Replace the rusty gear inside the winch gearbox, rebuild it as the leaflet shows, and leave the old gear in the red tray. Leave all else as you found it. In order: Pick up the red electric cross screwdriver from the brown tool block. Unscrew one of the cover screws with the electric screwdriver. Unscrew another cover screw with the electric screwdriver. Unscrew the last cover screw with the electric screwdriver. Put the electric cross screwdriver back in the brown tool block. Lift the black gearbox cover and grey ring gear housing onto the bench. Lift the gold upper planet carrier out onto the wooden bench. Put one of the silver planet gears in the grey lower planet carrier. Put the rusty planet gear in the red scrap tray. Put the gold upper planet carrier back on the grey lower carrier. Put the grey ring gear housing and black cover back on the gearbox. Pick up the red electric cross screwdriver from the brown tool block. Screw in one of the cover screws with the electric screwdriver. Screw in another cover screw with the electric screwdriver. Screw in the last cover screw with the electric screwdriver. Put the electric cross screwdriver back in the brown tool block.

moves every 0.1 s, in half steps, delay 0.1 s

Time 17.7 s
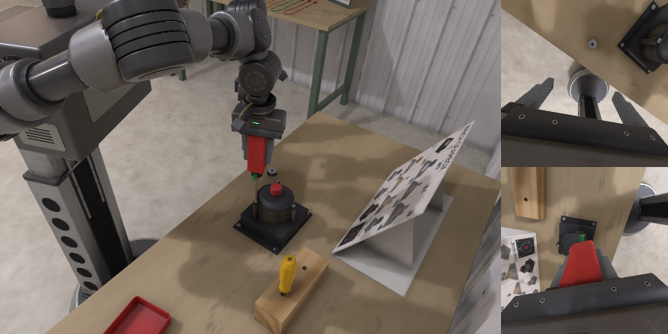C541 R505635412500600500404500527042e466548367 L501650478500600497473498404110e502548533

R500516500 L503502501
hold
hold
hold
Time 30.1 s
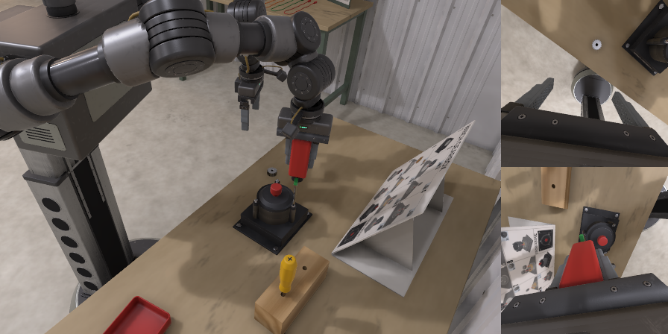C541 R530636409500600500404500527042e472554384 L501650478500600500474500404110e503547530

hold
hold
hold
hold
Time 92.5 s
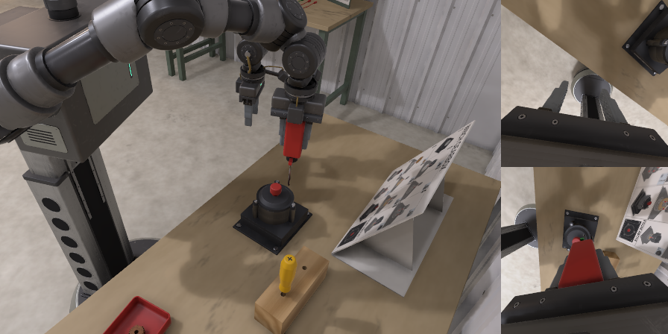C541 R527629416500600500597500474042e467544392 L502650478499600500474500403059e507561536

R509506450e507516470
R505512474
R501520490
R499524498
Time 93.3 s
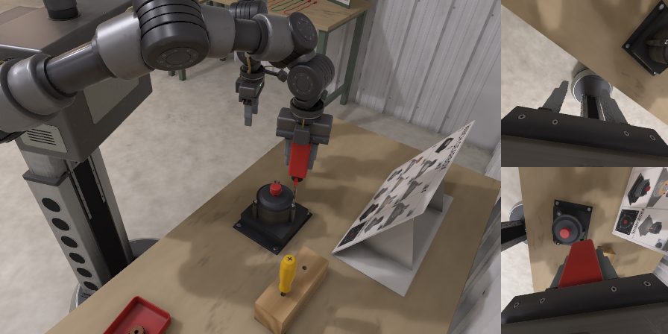C541 R529635407500600500596500474042e470550384 L502650478499600500474500403059e507561536

hold
hold
R503518501
hold
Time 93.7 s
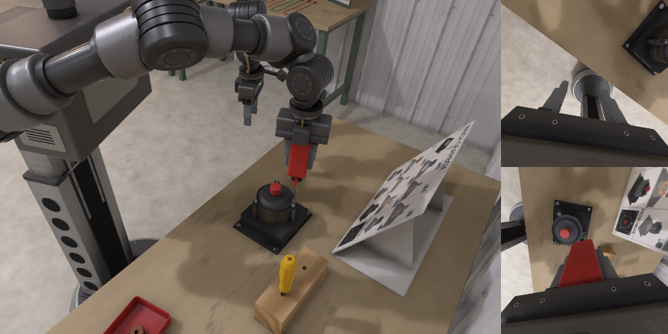C541 R529635407500600500596500474042e470550384 L502650478500600500474500403059e507561536

R500518500
hold
hold
R501520502
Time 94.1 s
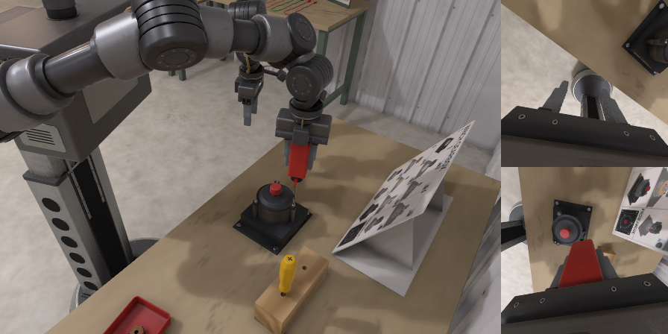C541 R529635407500600500596500474042e470550384 L502650478500600500474500403059e507561536

hold
hold
hold
R502518499
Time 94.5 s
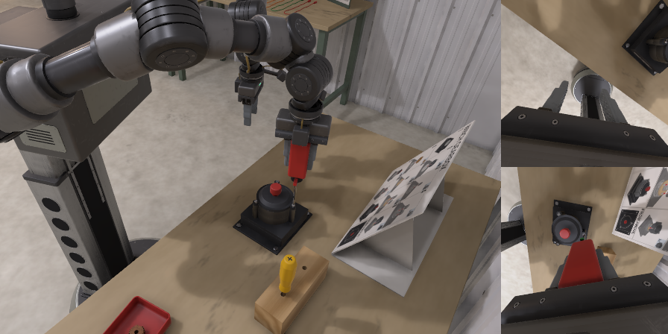C541 R529635407501600500596499474042e470550384 L502650478500600500474500403059e507561536

hold
hold
hold
R501518502
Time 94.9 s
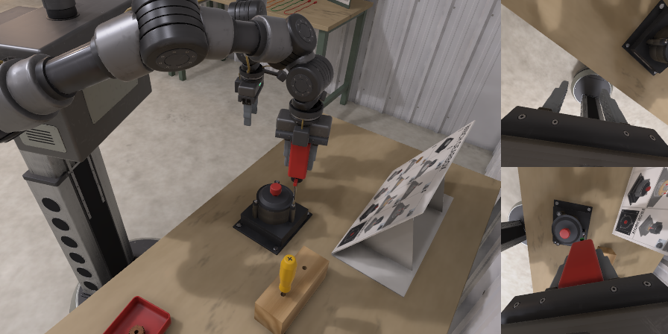C541 R529635407500600500596500474042e470551384 L502650478500600500474500403059e507561536

hold
R500518500
R500520500
hold
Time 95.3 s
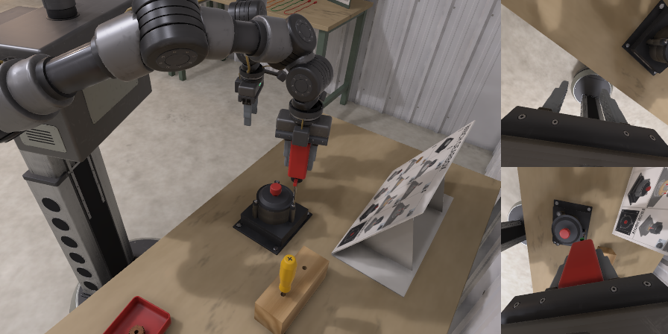C541 R529636407500600500596500474042e470551384 L502650478500600500474500403059e507561536

hold
hold
hold
hold
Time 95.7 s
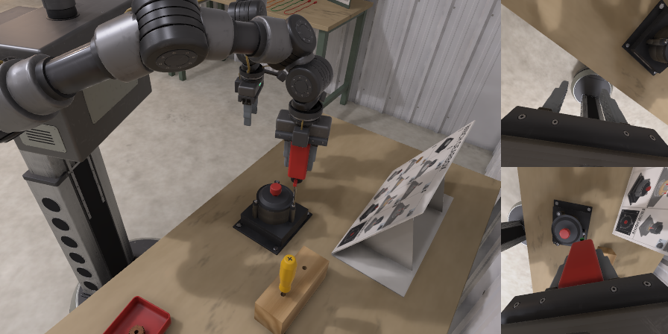C541 R529636407500600500596500474042e470551383 L502650478500600500474500403059e507561536

hold
hold
hold
hold
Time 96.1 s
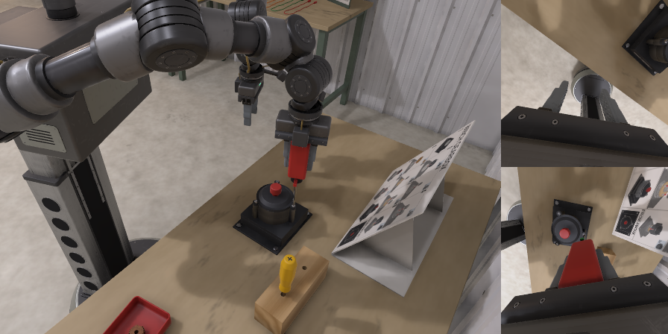C541 R529636407501600499597499475042e470551384 L502650478500600500474500403059e507561536

hold
R502508499
R502500499
R502496499501502502500
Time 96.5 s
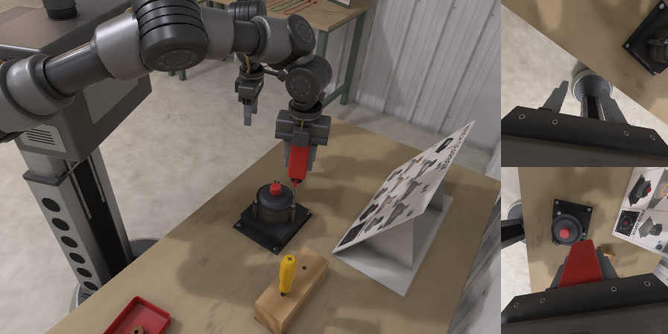C541 R529636407501600500597499476042e470550384 L502650478499600500474500403059e507561536

R500490500501498502500
R500472500
R500452500
R497450495499510498500
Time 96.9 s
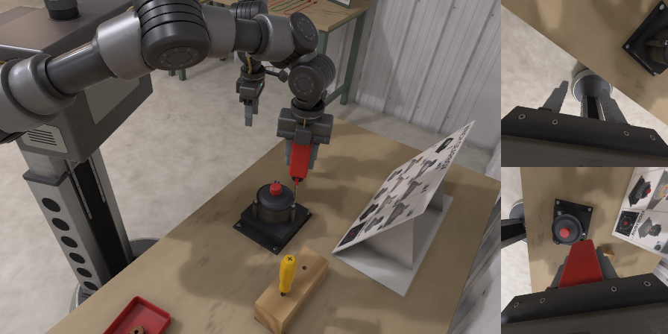C541 R529633407499600500597501476042e470550384 L502650478499600500474500403059e507561536

R497464488500522500500
R499484472500542500500
R503500458500558500500
R502508450500572500500
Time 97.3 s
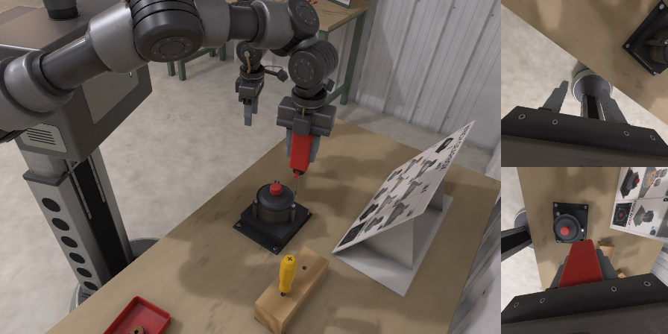C541 R529627404500600500591500459042e468546384 L502650479499600500474500403059e507561536

R501508448500580500500
R500506446500584500500
R500508446500584500500
R501508445500584500500e498514463
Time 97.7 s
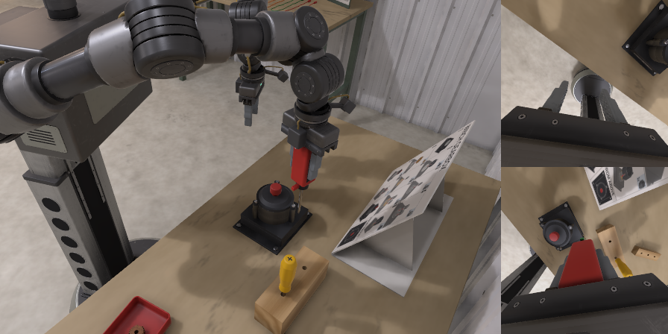C541 R530629393500600500558500418042e469550376 L502650478499600500474500403059e507561536

R501508445500584500500e498512466
R500508443500584500500e496510467
R499508444499584498500e498508471
R500508443499584498500e497508472
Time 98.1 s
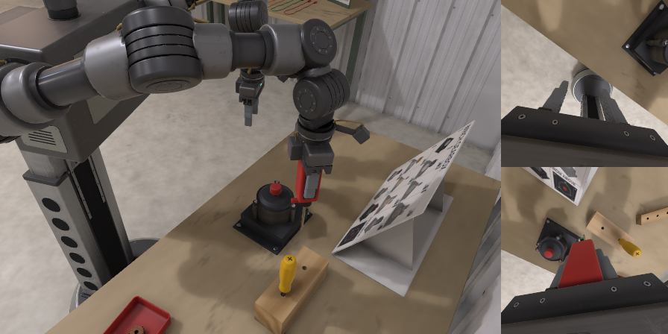C541 R530631383500600501505501400042e469553369 L502650478499600500474500403059e507561536

R501506448500582500500e497508476
R502506450500576500500e496508479
R500508458500566500500
R500516469500548500500
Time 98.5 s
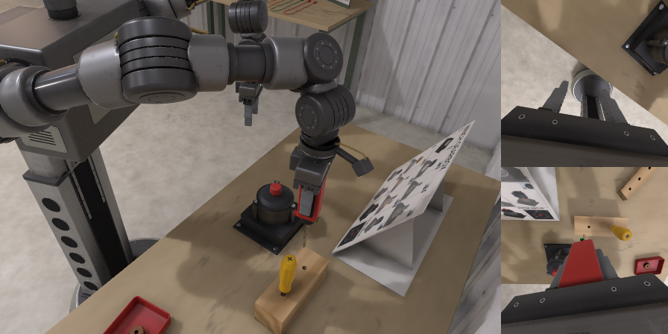C541 R530633372500600500454500411042e468555364 L502650478499600500474500403059e507561536

R500520481500530500500
R499516491498514501500
hold
R498498501
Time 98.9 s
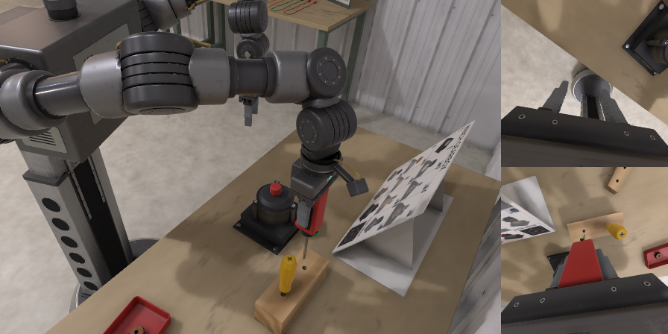C541 R530637369500600500438500421042e469558362 L502650478499600500474500403059e507561536

hold
hold
hold
hold
R505508497
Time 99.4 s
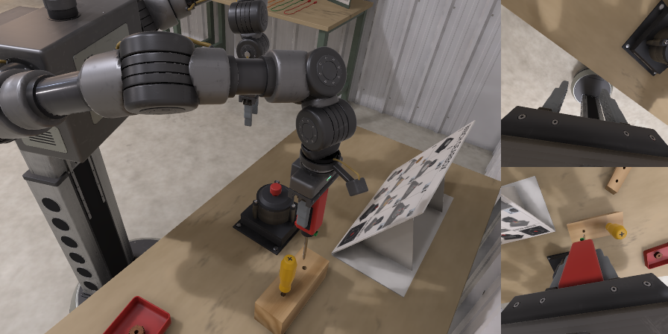C541 R530637369500600500438500421042e469558362 L502650478499600500474500403059e507561536

R509520495
R506528494
R503528498
R500526500
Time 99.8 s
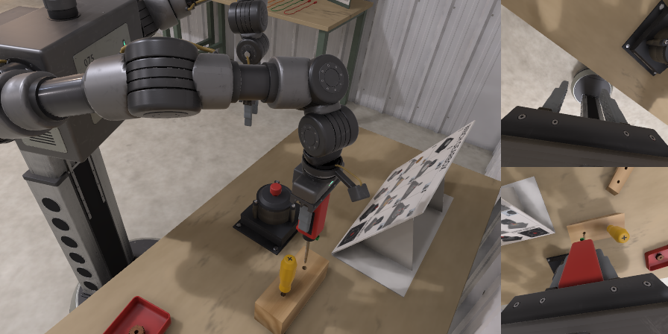C541 R531640368500600500438499421042e470561362 L502650478499600500474500403059e507561536

R498528501
R497534499
R498544501
R500552500
